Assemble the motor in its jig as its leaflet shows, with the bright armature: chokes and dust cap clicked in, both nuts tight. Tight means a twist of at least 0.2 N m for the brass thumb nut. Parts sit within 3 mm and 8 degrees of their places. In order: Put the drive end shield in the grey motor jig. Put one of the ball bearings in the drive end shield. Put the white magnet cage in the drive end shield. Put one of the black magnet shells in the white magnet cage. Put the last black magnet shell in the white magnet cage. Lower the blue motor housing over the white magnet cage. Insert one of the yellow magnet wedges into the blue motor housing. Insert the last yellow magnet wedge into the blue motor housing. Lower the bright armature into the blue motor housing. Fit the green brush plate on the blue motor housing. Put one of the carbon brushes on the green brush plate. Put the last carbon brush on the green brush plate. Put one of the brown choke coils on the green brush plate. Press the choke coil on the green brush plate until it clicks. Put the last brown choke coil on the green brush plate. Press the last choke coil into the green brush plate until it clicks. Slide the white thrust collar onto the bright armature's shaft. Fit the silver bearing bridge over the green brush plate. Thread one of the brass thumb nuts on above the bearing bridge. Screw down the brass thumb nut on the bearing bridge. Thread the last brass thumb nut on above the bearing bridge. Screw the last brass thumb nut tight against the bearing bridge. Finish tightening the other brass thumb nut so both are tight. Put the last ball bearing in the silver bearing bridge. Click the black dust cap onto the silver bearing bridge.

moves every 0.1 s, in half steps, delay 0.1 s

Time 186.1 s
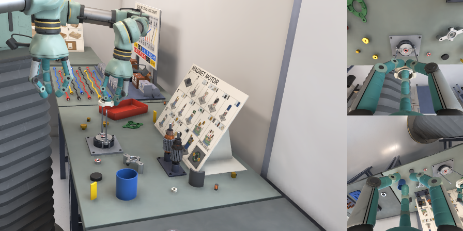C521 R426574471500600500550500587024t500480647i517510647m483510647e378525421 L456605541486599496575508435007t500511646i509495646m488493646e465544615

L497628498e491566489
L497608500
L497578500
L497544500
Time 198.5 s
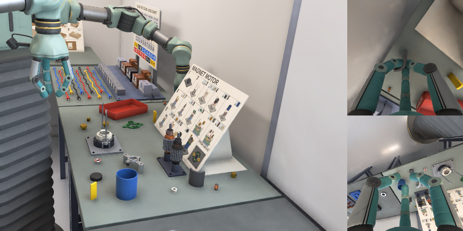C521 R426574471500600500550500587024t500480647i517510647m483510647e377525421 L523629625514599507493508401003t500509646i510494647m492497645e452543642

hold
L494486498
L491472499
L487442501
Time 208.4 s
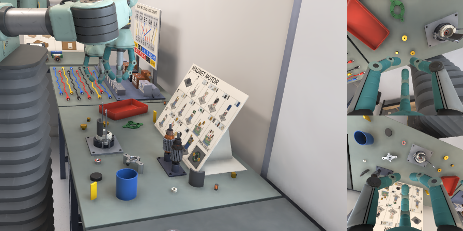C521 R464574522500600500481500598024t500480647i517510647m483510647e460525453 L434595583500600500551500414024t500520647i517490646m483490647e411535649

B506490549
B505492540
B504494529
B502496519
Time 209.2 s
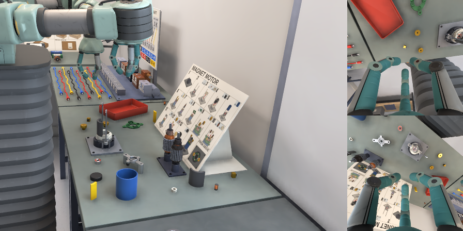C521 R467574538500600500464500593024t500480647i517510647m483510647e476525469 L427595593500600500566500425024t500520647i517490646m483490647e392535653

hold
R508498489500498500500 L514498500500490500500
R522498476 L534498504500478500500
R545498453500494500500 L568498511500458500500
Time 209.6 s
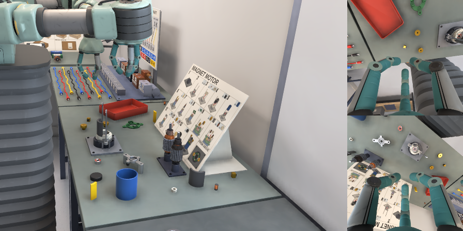C521 R467574538500600500463500593024t500480647i517510647m483510647e476525469 L427595593500600500567500426024t500520647i517490646m483490647e392535653

R566498434500492500500 L597498515500440500500
R585498418500488500500 L623496520500424500500
R594496407500488500500 L636498522500416500500
R599498404501486498500 L639500524500412500500
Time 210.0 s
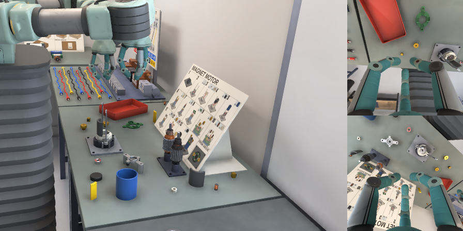C521 R476574529500600500460500591024t500480647i517510647m483510647e474524460 L441595595500600500585500448024t500520647i517490646m483490647e398536650

R598500403501486498500 L639506524501412498500
R597510404501486498500 L635522524501414498500
R593524409498488499500 L630544523501418498500
R587548414498488499500 L619568522501424498500
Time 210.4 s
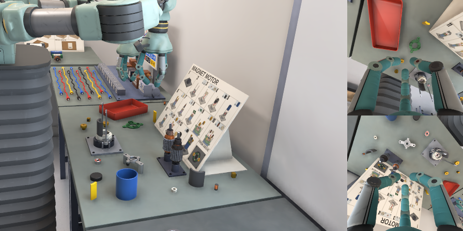C521 R493575514499600501453499588024t500480647i517510647m483510647e471523447 L464596599499600500600501495024t500520647i517490646m483490647e408538641

R581568420498490499500 L608588520501430498500
R576584426498490499500 L594602519501440498500
R572590429500490497500 L579608516501448498500
R570594432500490497500 L552594512501464498500
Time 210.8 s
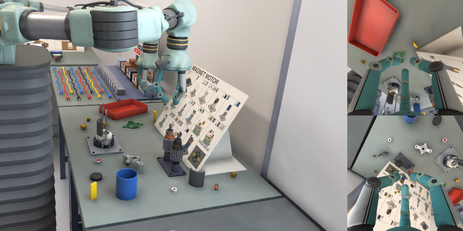C521 R507585500499600500447500585024t500480647i517510647m483510647e469527440 L483609602499600500594501535024t500520647i517490646m483490647e418546628

R567596432501490498500 L530572506502478497500
R565598436500492500500 L510542502
R561600438498492499500
R554604447500492497500
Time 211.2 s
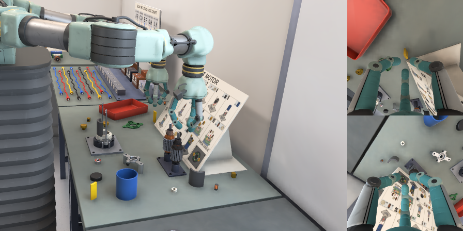C521 R519601489499600500442499582024t500480647i517510647m483510647e469535439 L491622603499600500587501550024t500520647i517490646m483490647e423554619

R542604458
R526588474
R510564485
R501536496
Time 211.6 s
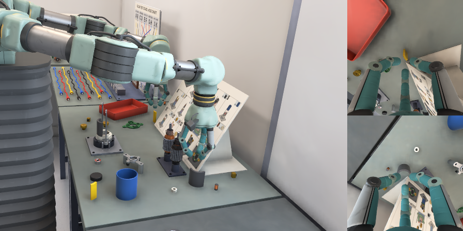C521 R527618481499600500440499580024t500480647i517510647m483510647e470544441 L491623603500600500587500550024t500520647i517490646m483490647e422554619

hold
hold
hold
hold
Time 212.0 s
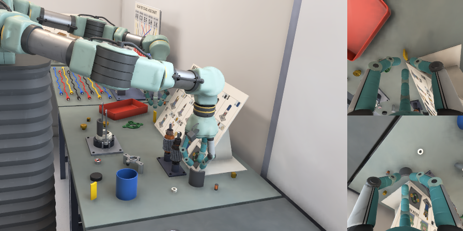C521 R527623481500600500440500580024t500480647i517510647m483510647e469547442 L491623603500600500587500550024t500520647i517490646m483490647e422554619

hold
hold
R497494505 L493496503
hold
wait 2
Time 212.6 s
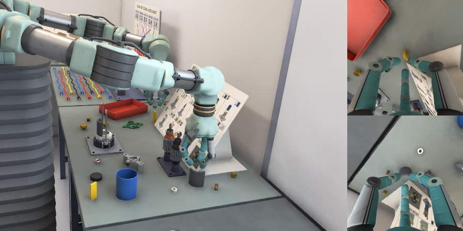C521 R527622481500600500440500580024t500480647i517510647m483510647e470547442 L491623603500600500587500550024t500520647i517490646m483490647e422554620

R496496502
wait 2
R493508500500512500500
R490522500499522502500
R490540500499522502500
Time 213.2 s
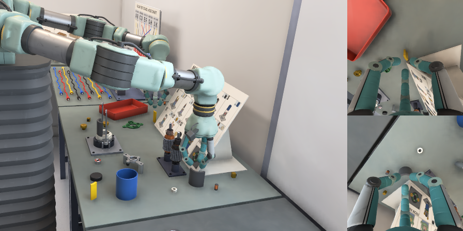C521 R527623481500600500442500581024t500480647i517510647m483510647e470547442 L491623603500600500587500550024t500520647i517490646m483490647e422554620

R492548501
R494544501
R497534500
R497518500
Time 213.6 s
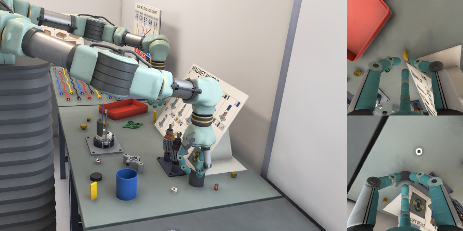C521 R526631481499600500449500586024t500480647i517510647m483510647e469551444 L491623603500600500587500550024t500520647i517490646m483490647e422554620

R497508500
hold
Rt500504500i496498500m504498500
Rt500505500i495497500m505497500
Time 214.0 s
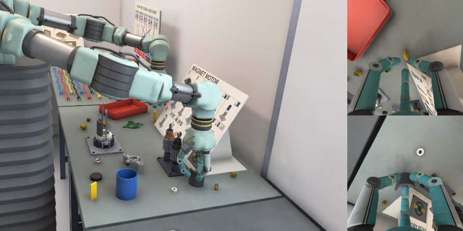C521 R527633481499600500449500586024t500480647i517510647m483510647e469553445 L491623603500600500587500550024t500520647i517490646m483490647e422554620

Rt500505500
Rt500505500i495497500m505497500
Rt500505500i495497500m505497500
Rt500505500i495497500m505497500
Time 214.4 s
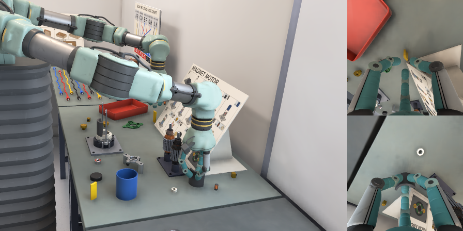C521 R527633481499600500449500586009t500488647i511506647m489506647e469553445 L491623603500600500587500550024t500520647i517490646m483490647e422554620

Rt500505500m505497500
Rt500502498i496498497m504498497
Rt500505496i491496494m508495494
Rt500506496i490495494m510495493
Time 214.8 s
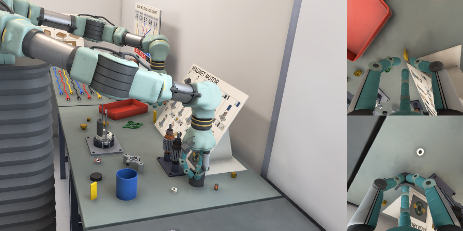C521 R527633481499600500449500586006t500489647i510505647m490505647e469553445 L491623603500600500587500550024t500520647i517490646m483490647e422554620

Ri491496495
R496492502t500503499i494498498m507497497
R494486501
R497480500
